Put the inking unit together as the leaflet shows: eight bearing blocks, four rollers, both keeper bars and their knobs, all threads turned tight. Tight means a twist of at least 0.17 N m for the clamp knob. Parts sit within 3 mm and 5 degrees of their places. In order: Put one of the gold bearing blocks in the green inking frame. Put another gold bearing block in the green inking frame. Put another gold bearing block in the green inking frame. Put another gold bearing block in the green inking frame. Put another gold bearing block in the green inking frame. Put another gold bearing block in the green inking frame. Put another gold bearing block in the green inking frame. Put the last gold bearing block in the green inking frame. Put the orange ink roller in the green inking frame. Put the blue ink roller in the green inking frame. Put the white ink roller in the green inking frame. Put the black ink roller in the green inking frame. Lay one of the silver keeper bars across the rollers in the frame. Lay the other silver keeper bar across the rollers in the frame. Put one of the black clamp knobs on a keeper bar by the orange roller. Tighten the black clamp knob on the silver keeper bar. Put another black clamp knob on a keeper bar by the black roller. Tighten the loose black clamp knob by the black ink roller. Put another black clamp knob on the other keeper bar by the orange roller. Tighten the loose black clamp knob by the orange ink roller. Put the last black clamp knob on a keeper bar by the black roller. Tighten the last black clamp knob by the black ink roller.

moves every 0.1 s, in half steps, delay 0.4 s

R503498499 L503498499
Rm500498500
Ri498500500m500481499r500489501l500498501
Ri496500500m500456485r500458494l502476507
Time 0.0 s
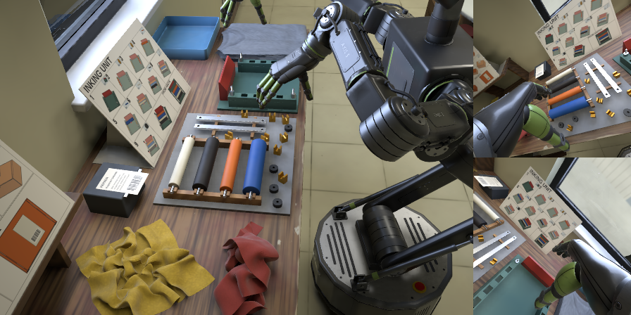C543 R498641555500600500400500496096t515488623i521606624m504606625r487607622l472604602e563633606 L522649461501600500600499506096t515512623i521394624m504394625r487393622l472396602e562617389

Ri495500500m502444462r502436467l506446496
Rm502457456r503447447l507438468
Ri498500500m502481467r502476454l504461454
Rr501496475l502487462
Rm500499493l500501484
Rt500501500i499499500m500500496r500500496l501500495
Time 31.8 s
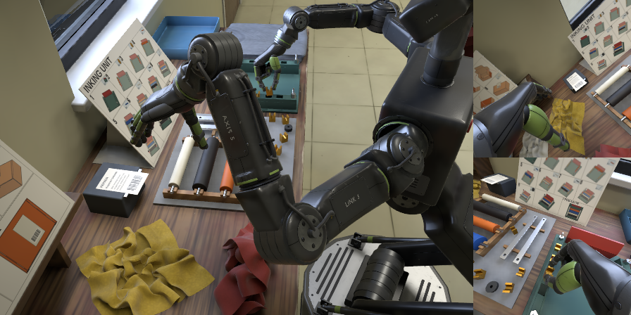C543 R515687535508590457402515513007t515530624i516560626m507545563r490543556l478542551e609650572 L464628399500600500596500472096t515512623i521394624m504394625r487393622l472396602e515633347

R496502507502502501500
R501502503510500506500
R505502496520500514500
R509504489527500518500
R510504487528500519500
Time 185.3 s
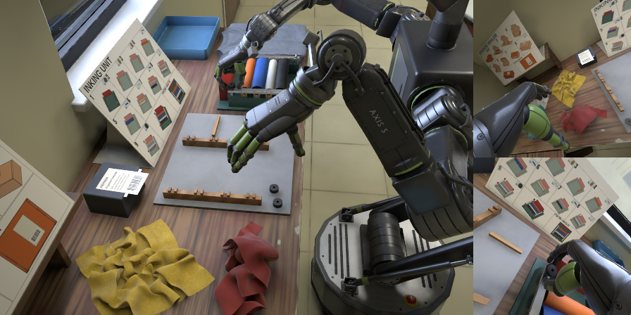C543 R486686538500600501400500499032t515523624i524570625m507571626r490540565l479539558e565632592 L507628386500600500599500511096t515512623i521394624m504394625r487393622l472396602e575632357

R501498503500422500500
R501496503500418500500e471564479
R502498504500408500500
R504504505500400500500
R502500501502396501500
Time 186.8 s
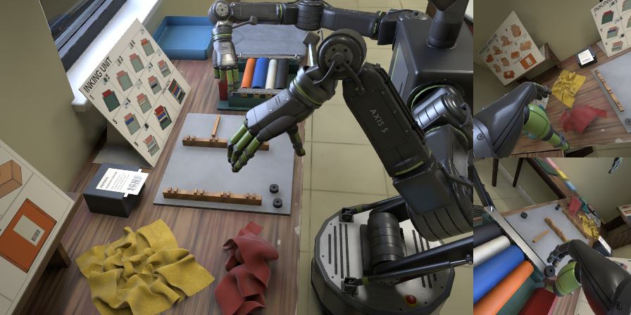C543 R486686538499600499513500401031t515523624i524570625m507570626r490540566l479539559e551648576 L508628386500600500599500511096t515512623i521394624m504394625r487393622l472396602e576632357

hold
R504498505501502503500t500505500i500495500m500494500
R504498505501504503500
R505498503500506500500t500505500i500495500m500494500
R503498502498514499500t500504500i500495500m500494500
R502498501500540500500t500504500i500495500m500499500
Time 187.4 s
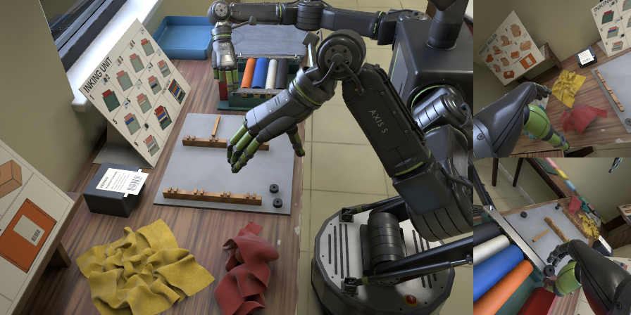C543 R485686538499600500513500401031t515523624i524570625m507570626r490540566l479539559e551647575 L507628386500600500599500511096t515512623i521394624m504394625r487393622l472396602e576632357

R502498501500566500500t500499500i500495500
R503498502499584502500t501505499i499499499m499496498e553498572
R503498502497594501500t502511497i499496498m499492497r500500498l500501498
R503498502497594501500t502517495i498493497m499490496r500500497l501500497
R502496501497588501500t502516495i498491497
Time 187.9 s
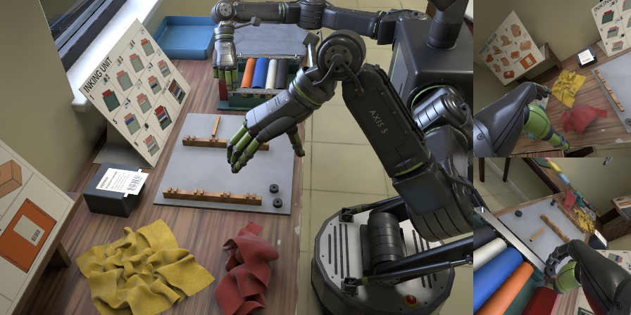C543 R486686538499600501491501400020t514528625i524563626m507564626r490540566l479539559e557649585 L507628386500600500599500511096t515512623i521394624m504394625r487393622l472396602e576632357

R502496501499586502500m500490496r500500497l501501497e521468519
R502496501499586502500r500500497l500500497
R502496501497588501500
R502496501498592499500r500500497l500500498
R502496501498600499500
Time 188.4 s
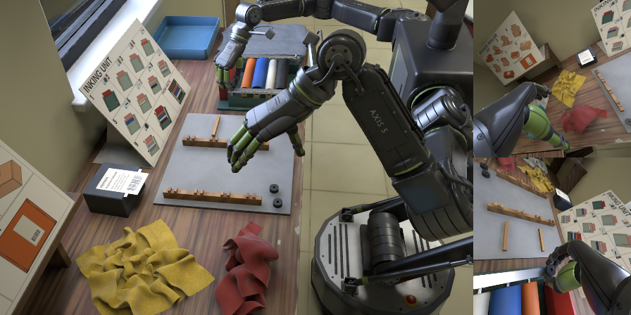C543 R486686538499600500421500439016t514531624i524562625m506563625r490540563l479539557e567644596 L507628386500600500599500511096t515512623i521394624m504394625r487393622l472396602e575632357

R500496500498604499500
R501496503500606500500t501515495r500501498l500501498
R501496503500608500500
R501496503500610500500e446490413
R502498501500608500500r499501499l500501499e451472405
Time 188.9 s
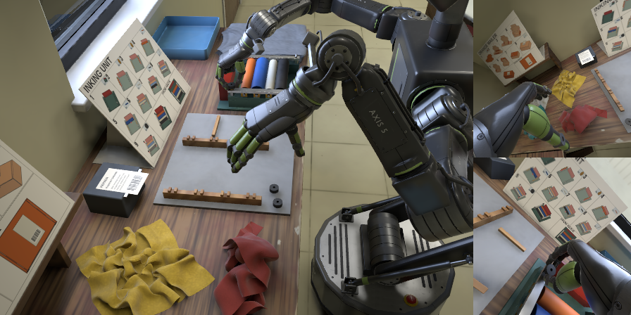C543 R486686538499600500402499520016t514531624i524562625m506563625r490540559l479540553e561639589 L507628386500600500599500511096t515512623i521394624m504394625r487393622l472396602e575632357

R503498502501606498500e462456402
R503496502500576500500e476464426
R503496502500534500500i499493498r500501499l500501500
R503496502
hold
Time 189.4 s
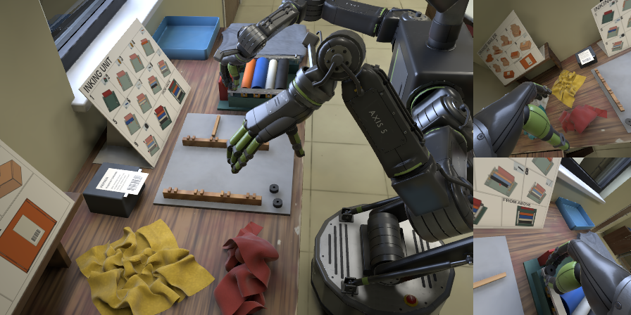C543 R485686538499600500455500589016t514530624i524561625m506562625r490541557l478541551e550636572 L507628386500600500599500511096t515512623i521394624m504394625r487393622l472396602e575632358

Rt501515496i499494498m500492497
R502496501500496500500t500507498i499497499m500496498
R502496501500492500500t500499500i500501500m500501500e505486503
R502496501500466500500t500497500i500503500m500502500e514472520
R502496501500432500500t500496500i500504500m500504500
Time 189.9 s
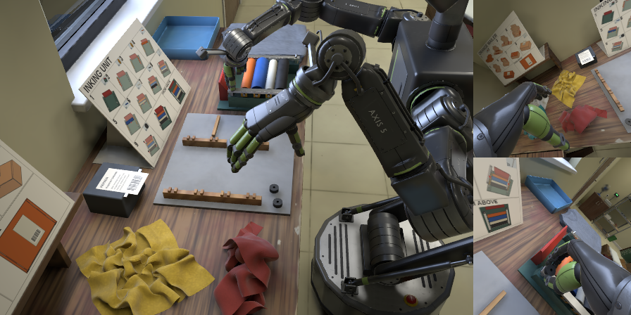C543 R485686538499600500488500599016t514530624i524561625m506562625r490542556l478542551e547632563 L507628386500600500599500511096t515512623i521394624m504394625r487393622l472396602e575632358

R503498502500408500500t500494500i500507500m500507500r500499502l500499501
R503498502499398502500m500507499r500498506l501498505
R503498502499396502500t501498500m500504500r500500505l500498503
R503498499500396500500m500501500r500499503l501498506
R503500499500396500500r500500502e549516567
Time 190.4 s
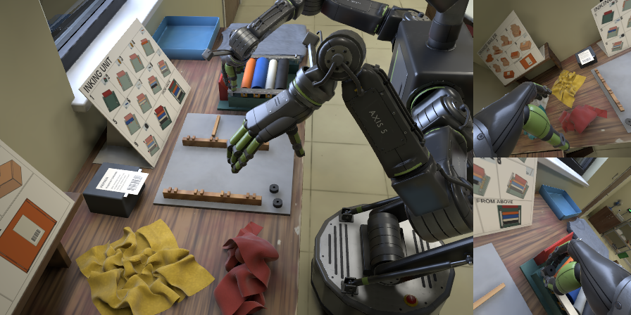C543 R485686538499600500462499592022t514527624i524564625m506565626r490543556l478542551e550628568 L507628386500600500599500511096t515512623i521394624m504394625r487393622l472396602e575632358

R503498502500396500500m500499500r500500502
R503496502499404502500r500500502l500500502
R501498503499414502500r500500502
R501498503497420501500r500500502l500500501
R501498503498422499500r500500502
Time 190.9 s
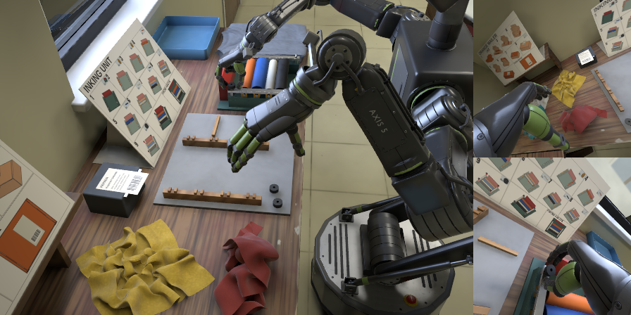C543 R486686538500600501401500513032t515523624i524570625m506571625r490541562l479539558e565631592 L507628386500600500599500511096t515512623i521394624m504394625r487393622l472396602e575632358

R501498503500422500500
R501498503501418503500r500499501e473562482
R501498503499410502500
R502502504500402500500
R502500501502396501500
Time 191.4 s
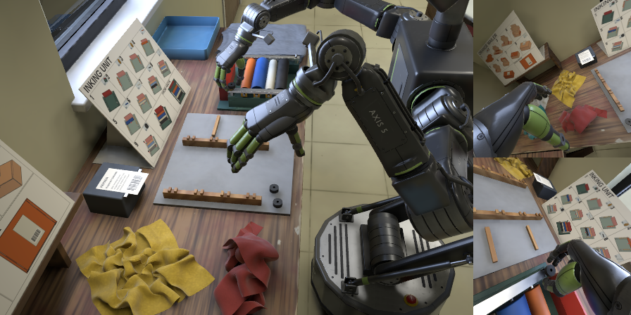C543 R486686538499600500417500445031t515523624i524570625m506570625r490541565l478539559e568638596 L507628386500600500599500511096t515512623i521394624m504394625r487393622l472396602e575632358

R502498501502404501500
R503496499500442500500
R504496500502478501500
R504498505
hold
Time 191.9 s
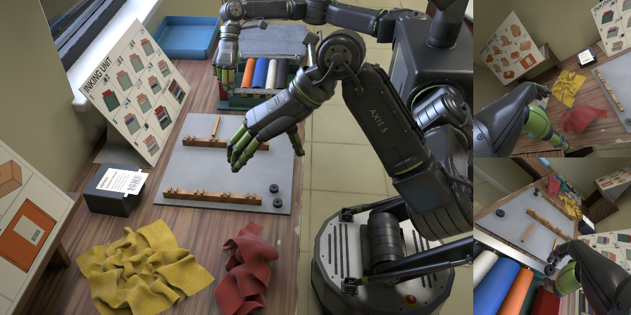C543 R486686539499600499496499400031t515523624i524570625m506570625r490540566l478539559e553648580 L507628386500600500599500511096t515512623i521394624m504394625r487393622l472396602e576632357

R501498503500502500500t500504500i500496500m500495500
R500500500500504500500
R502500501500506500500t500504500i500496500m500495500
R503500502500506500500t500503500i500496500m500495500
R502498504500514500500t500503500i500496500m500495500
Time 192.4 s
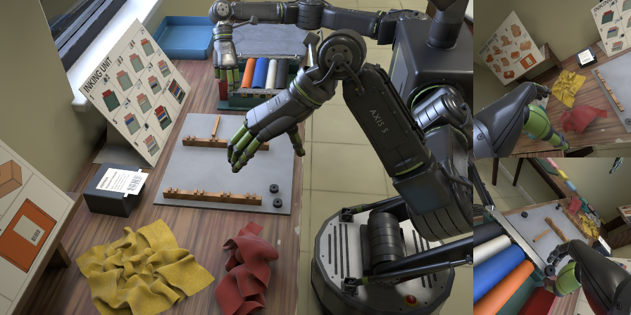C543 R486686539498600500513500401031t515524624i524570625m506570625r490540566l478539559e552647577 L508628386500600500599500511096t515512623i521394624m504394625r487393622l472396602e576632357

R502498501500542500500t500503500i500496500m500499500
R501498503500568500500t500499500i500495500m500500499
R502498504500586500500t501504499i499499499m500497498e552498570
R503498502499594502500t502510497i498496498m500492497r500501498l501501498
R502498501497594501500t502516495i498493497m499490496r500500497
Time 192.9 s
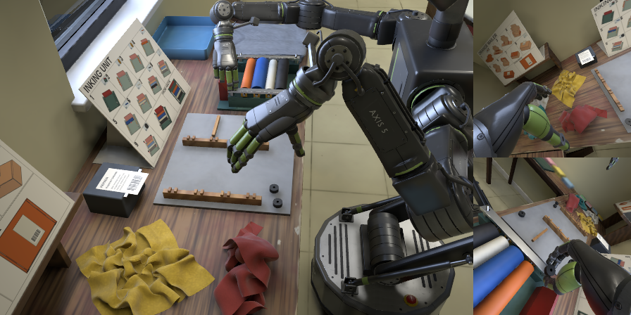C543 R486686538499600500502500400020t515528624i524564625m506563626r490540566l478539559e555648581 L507628386500600500599500511096t515512623i521394624m504394625r487393622l472396602e576632357

R502496501497590501500i499492498l501501497
R502496501499588502500r500500497e521468519
R502496501499586502500t501514496m500491497r500500497l500500498
R502496501497586501500l500500498
R502498501497592501500r500500497l500500498
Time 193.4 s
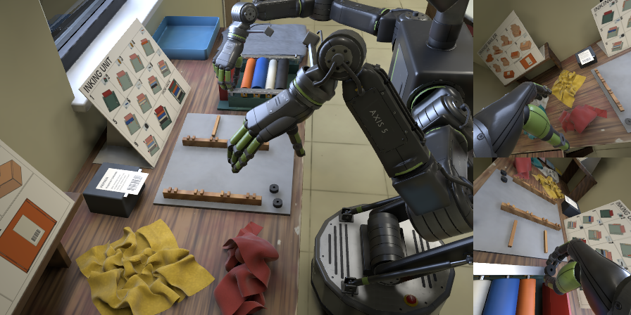C543 R486686539499600501436500423017t515530624i524563625m506563625r490541564l479540558e565647594 L508628386500600500599500512096t515512623i521394624m504394625r487393622l472396602e575632357

R501496503500600500500
R499496502500604500500r500501497l500501498
R499498502498608499500
R501496503497608501500e446490422
R501496503500608500500r500501498l500501498
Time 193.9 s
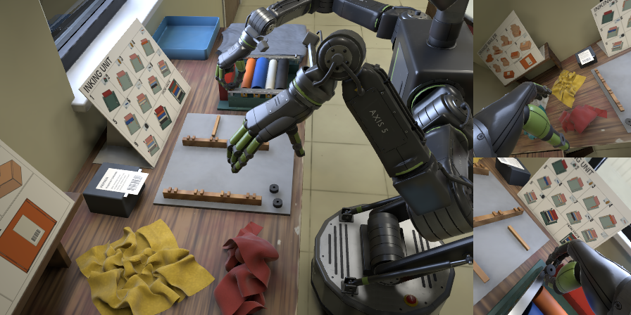C543 R486686538499600500400499494016t515531623i524562625m506563625r490540560l479540555e565641594 L507628386500600500599500511096t515512623i521394624m504394625r487393622l472396602e576632357

R502498501501608498500e454486408
R502498501499604497500e463462405
R503496502500572500500i498495498r499501499e477466431
R503496502500530500500
hold
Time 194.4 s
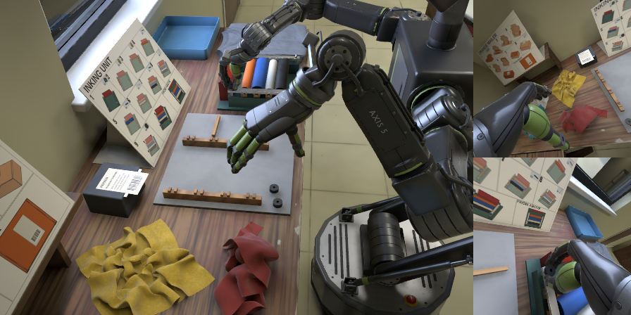C543 R485686538499600500448500585016t515530624i524561625m506562625r490541557l478541552e550638572 L507628386500600500599500512096t515512623i521394624m504394625r487393622l472396602e575632358

R503496502500500500500
hold
Rt501513496m500493497r500501500
R502496501500496500500t500505499i500498500m500497499e503490499
R502496501500490500500t500499500i500501500m500501500r500499500e505484503
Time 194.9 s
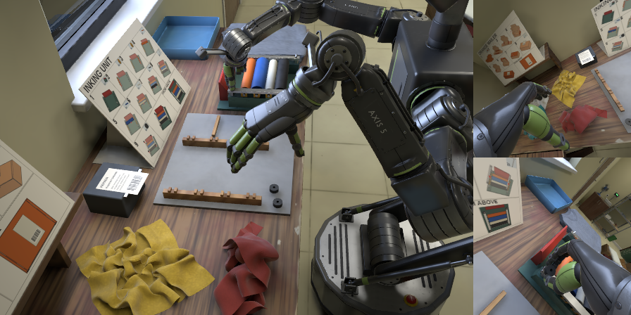C543 R485686538499600500488500599017t515530624i523562625m506562625r490542556l478542551e547633563 L507628386500600500599500511096t515512623i521394624m504394625r487393622l472396602e575632358

R502496501499462502500t500497500i500503500m500503500r500499500e514474524
R502498501500430500500t500495500i500505500m500504500
R503498502500408500500t500494500i500506500m500507500r500500503l500499503
R503500502500398500500t500496500r500499504
R503498502500394500500t500499500m500503500r500499508l501498506
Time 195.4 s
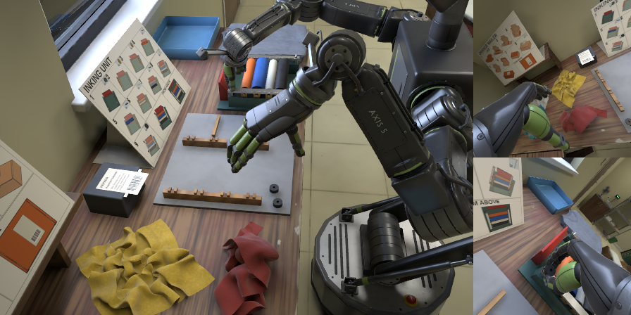C543 R485686538499600500481500598019t515529624i524563625m506563626r490542556l478542551e548630565 L507628386500600500599500511096t515512623i521394624m504394625r487393622l472396602e575632358

R504498500500394500500l500499503
R503498499499396502500l500500503e550518569
R502498501499398502500r500500502l500500502
R502498504499404502500r500500502
R502498504498412499500
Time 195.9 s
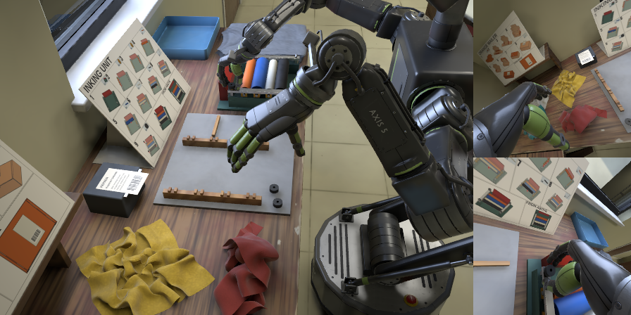C543 R486686538500600501412499547031t515523624i523569625m506570626r490541562l478540555e560631586 L507628386500600500599500511096t515512623i521394624m504394625r487393622l472396602e575632358

R501498503498418499500l501500501
R499498502499420502500
R501498503499418502500e484544491
R501496503500414500500l500499501e472564477
R502498504500406500500
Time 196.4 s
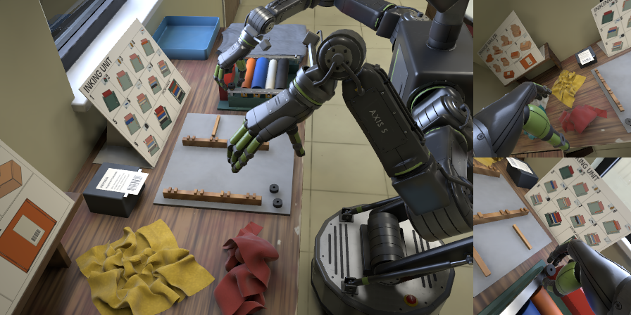C543 R486686538500600501405500469031t515524624i523569625m506570626r490541566l478540558e567636595 L507628386500600500599500511096t515512623i521394624m504394625r487393622l472396602e575632358

R502500504500400500500
R502500501502396501500
R503498499502412501500
R503496499500452500500
hold
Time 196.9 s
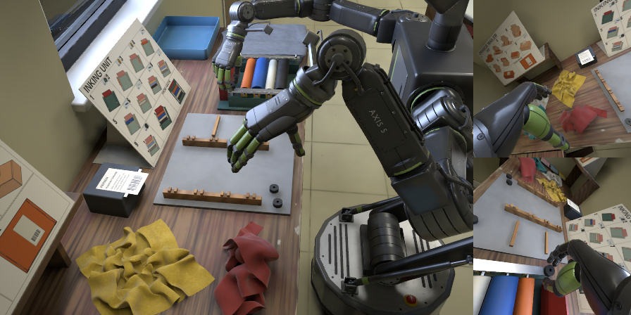C543 R486686539499600500464500407031t515524624i523569625m506570626r490541566l479539559e559649587 L507628386500600500599500511096t515512623i521394624m504394625r487393622l472396602e575633358

hold
hold
hold
R500500500502502501500t500504500i500496500m500495499
R502500501502504501500
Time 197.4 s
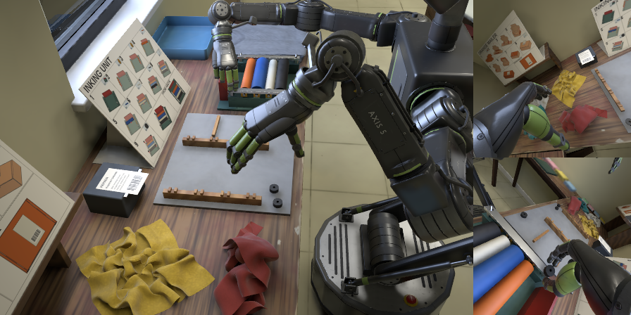C543 R486686538499600499513499401031t515524624i523569625m506570626r490541566l478539560e551648576 L507628386500600500599500512096t515512623i521394624m504394625r487393622l472396602e575633358

R503498502500508500500i500496500m500495500
R503498502499514502500t500503500i500496500m500496500
R502498501499538502500t500503500i500496500m500496500
R502500501500566500500t500503500i500496500m500495500e545506563
R503498502498586499500t501500500i500499500m501500500
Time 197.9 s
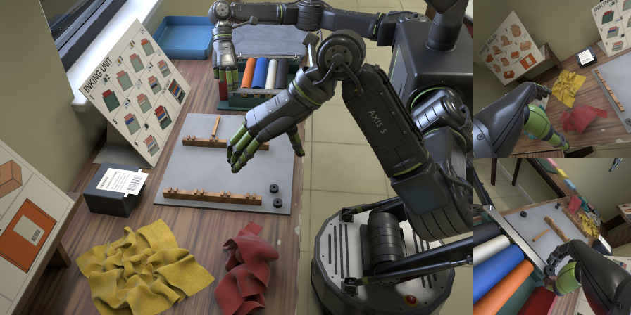C543 R486686538499600500511500401024t515527624i523566625m506566625r490541566l478539560e552648577 L507628386500600500599500511096t515512623i521394624m504394625r487393622l472396602e575633358

R503498502497594501500t501506499i499497499m500497499r500500499l500500499
R503500502497592501500t502513497i499494498m500494497r500500497l501500497e544482551
R502498501499588502500t502517495i499492497m499491496
R502498501499588502500r500500497l501501497
R502498501497586501500t502516495i499492498m499490496r500500497l501501497
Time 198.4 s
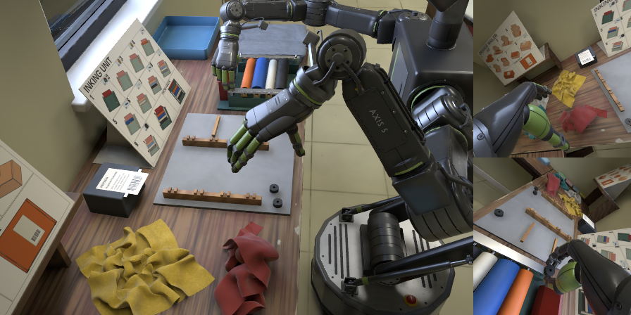C543 R486686538499600501467500406020t514528624i524563626m506563626r490541566l478539560e560649588 L508627386500600500599500511096t515512623i521394624m504394625r487393622l472396602e575632357

R502498501497586501500
R500498500498592499500i498492498r500500497l500500498
R500498500498600499500t503515495r500500497l500500498
R501498503500604500500
R501498503500606500500t503516495r500501497l500501498
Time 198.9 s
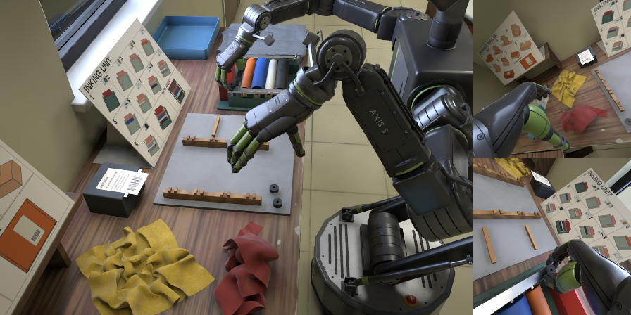C543 R486686538499600500408499460017t514531624i524562625m506563625r490541562l479540556e567644596 L508628386500600500599500511096t515512623i521394624m504394625r487393622l472396602e575632357

R501498503500608500500e446486422
R502498501498608499500
R502498501499608497500e454478408
R502500501499608497500r500501499l500501499e460458401
R503498502501578498500e476464426
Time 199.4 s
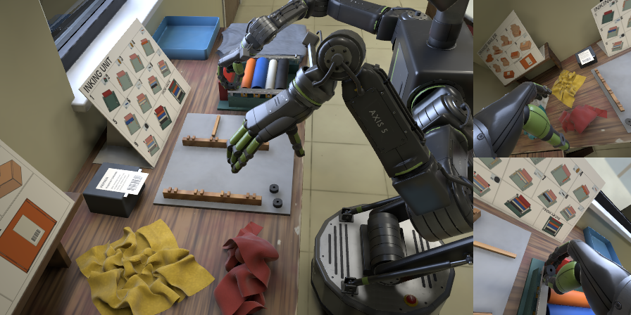C543 R485686538499600500412499548017t515530624i524562625m505562625r490541558l479540553e558640586 L507628386500600500599500511096t515512623i521394624m504394625r487393622l472396602e575632357

R503496502500534500500
hold
hold
hold
hold
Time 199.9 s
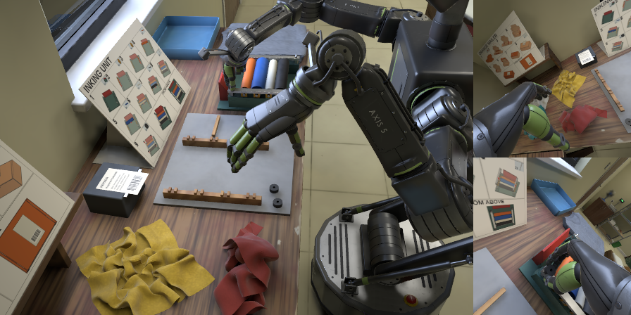C543 R485686538499600500487500599017t515530624i524562625m505562625r490542556l478542551e547633563 L507628386500600500599500511096t515512623i521394624m504394625r487393622l472396602e575632358

R502498501500496500500t501511497i499495498m500495498e501492498
R502498501500486500500t500503500i500499500m500499500e505480503
R502498501500456500500t500498500i500502500m500501500e516472528
R502498501500424500500t500496500i500504500m500503500
R503498502500404500500t500494500i500507500m500506500r500500501l500500501
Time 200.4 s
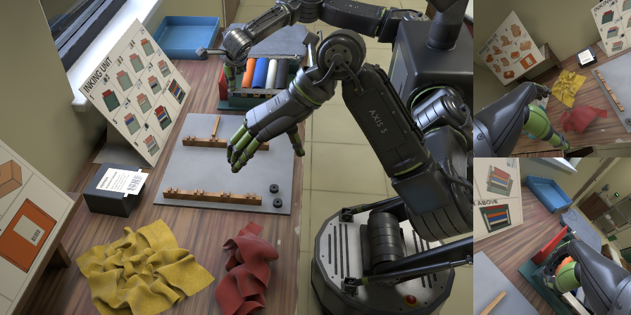C543 R485686538499600500488500599017t515530624i524562625m505562625r490542556l478542551e547633563 L507628386500600500599500511096t515512623i521394624m504394625r487393622l472396602e575632358

R504498500500396500500m501507500r500500503l500499504
R503498499499394502500t500498500m501505500r500499503l500499503
R502498501499394502500m501502500r500498507l501498505
R503498502500396500500l500499503
R503498502500400500500l500500503e543518553
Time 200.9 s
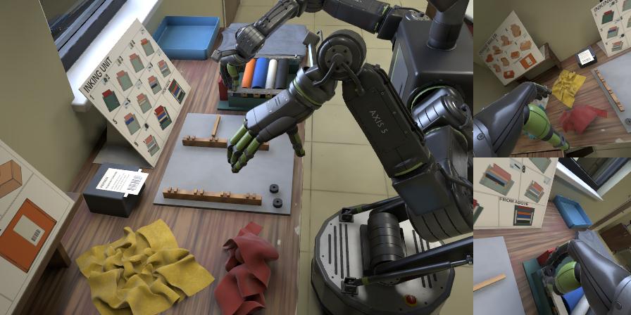C543 R485686538500600500441500581024t515526624i524566625m505566625r490542556l478542551e553629574 L507628386500600500599500511096t515512623i521394624m504394625r487393622l472396602e575632357

R502496501499408502500r500500502l500500502
R501496503499414502500r500500502
R501498503497418501500l501499502
R501498503497420501500
R501496503500418500500e484554491
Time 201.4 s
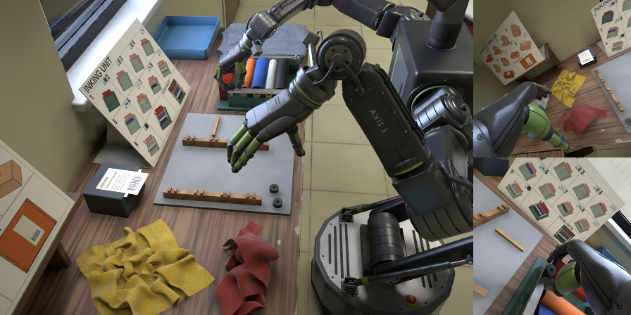C543 R486686538500600501401500489031t515524624i524570626m506570625r490540564l478540557e567634594 L507628386500600500599500511096t515512623i521394624m504394625r487393622l472396602e575632357

R501496503502412501500e465566473
R502500504502404501500
R502502504500398500500
R502494501500396500500
R503498499500420500500
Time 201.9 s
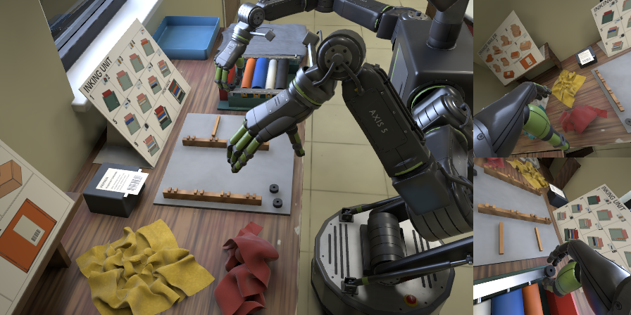C543 R486686538499600500430500429031t515524624i524570626m506570625r490540566l479539559e566642595 L507628386500600500599500511096t515512623i521394624m504394625r487393622l472396602e575632357

R503496499502462501500
hold
hold
hold
hold
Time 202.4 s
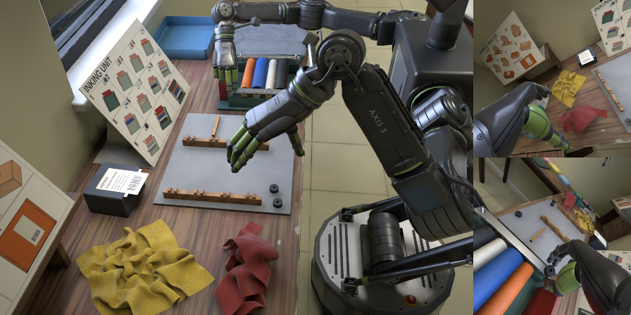C543 R486686538499600499509499400031t515524624i524570626m506570625r490540566l479539559e552649578 L507628386500600500599500511096t515512623i521394624m504394625r487393622l472396602e575632358

R500500500500502500500t500504500i500495500m500495500
R500500500500504500500
R502498501500508500500t500504500i500494500m500495500
R502498504500514500500t500504500i500494500m500495500
R502498504499538502500t500504500i500494500m500495500
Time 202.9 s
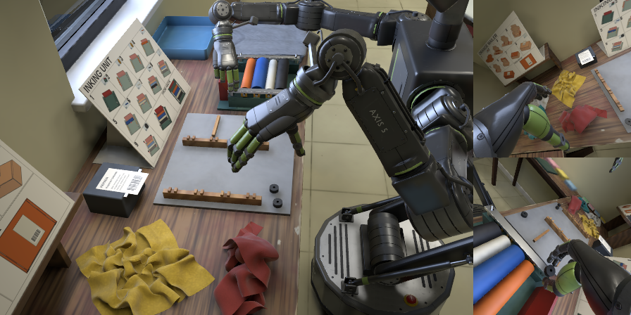C543 R486686539499600500513500401031t515524624i524570626m506570625r490540566l479539559e551648576 L507628386500600500599500511096t515512623i521394624m504394625r487393622l472396602e575632358

R502498501499566502500t500504500i500499500m500495500e545506565
R503498502499584502500t500503499i499498499m500499499
R503498502497594501500t502510497i499495498m500496498r500501498l500500499
R502500501497594501500t502516495i498491497m499493496r500500497l500500497e543482550
R502498501497590501500t503516495i498490497m499492496l501500497
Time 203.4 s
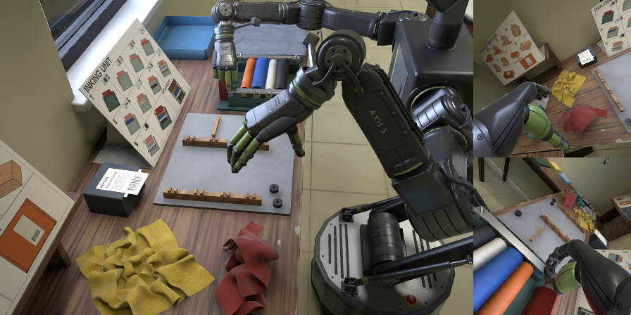C543 R485686538499600500491500400019t515528625i524562626m507563626r490540566l479539559e557649585 L507628386500600500599500511096t515512623i521394624m504394625r487393622l472396602e575632357

R503496499497586501500t503516495i498490497m499491497r500500497
R503498499498586499500m500492497r500500497l501501498
R502498501498586499500l500500498
R502498501500592500500r499500497l500500498
R501498498500600500500l500500498
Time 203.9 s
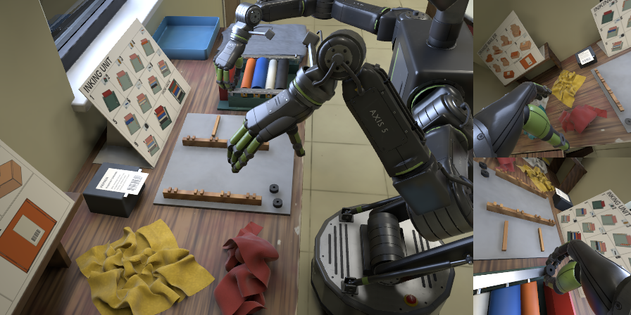C543 R486686539499600501420499440016t515530624i524562625m506562625r491540563l479539556e567645596 L508628386500600500599500511096t515512623i521394624m504394625r487393622l472396602e576632357

R501496498500604500500r500500497l500501498
R500496500500606500500
R500498500500608500500e446488422
R500498500498610499500r500501499l500501499
R502498501499610497500e451476405
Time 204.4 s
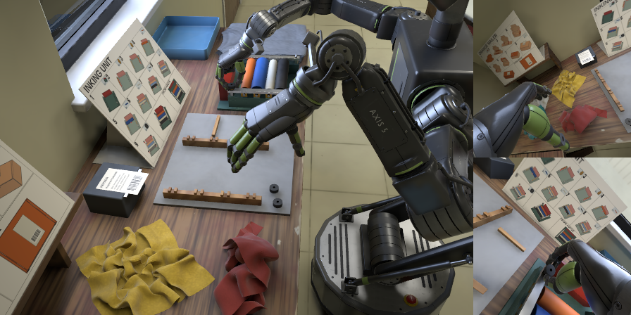C543 R486686538499600500402499521016t514530624i524562625m506562625r490540559l479540553e561640589 L508628386500600500599500511096t515512623i521394624m504394625r487393622l472396602e575632357

R502498501499606497500e460454401
R503496499501576498500t504517495r499501499l500501499e475460423
R503496499500534500500
hold
Rt505517495r500502499
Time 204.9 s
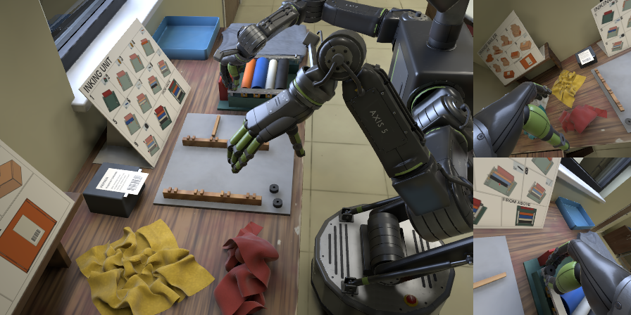C543 R485686538499600500464500593016t514530624i524561625m506562625r490541557l478541552e548635567 L507628386500600500599500511096t515512623i521394624m504394625r487393622l472396602e575632358

Rt504515496i499492498m500493498r500501499
R502496501500498500500t502507498i499496499m500497499
R500496500500494500500t499499500i500501500m500501500r500499501e503488499
R500498500500466500500t499497500i500502500m500502500e512474519
R502498501500432500500t500496500i500504500m500504500
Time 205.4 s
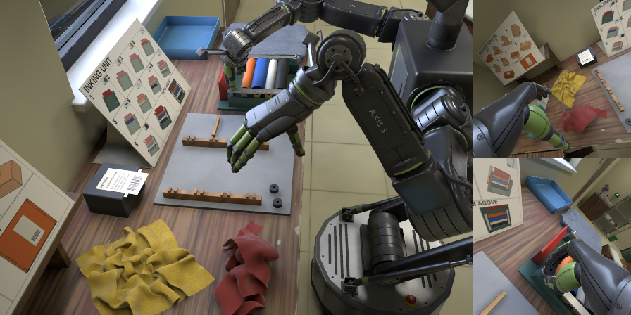C543 R485686538499600500487500599016t514530624i524561625m506562625r490542556l478542551e547633563 L507628386500600500599500511096t515512623i521394624m504394625r487393622l472396602e575632358

R503498502500408500500t501494500i500508499m500506499r500499502l500499501
R504498500501398498500m500506499r500500504l501498505
R504498500500394500500t501498500i500504500m500504500r500499504l500499504
R504498500500394500500r500499507l501498504
R503498502500396500500r500499505l501498503e550514569
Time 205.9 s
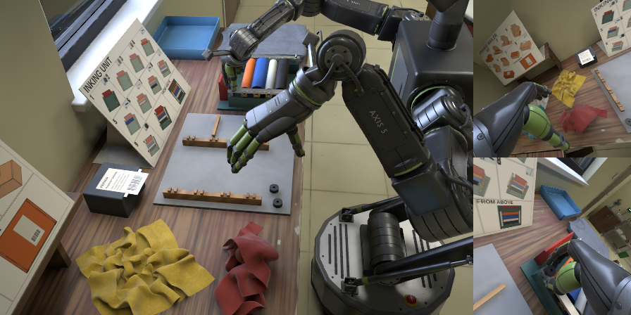C543 R485686538499600500454499589023t514526624i524565626m506566625r490542557l478542551e552629573 L507628386500600500599500511096t515512623i521394624m504394625r487393622l472396602e575632358

R503498502500398500500m500499500r500500504l501499503
R502498504500404500500
R502500504497412501500l500500502
R501498503497418501500
R501498503500420500500l500500501
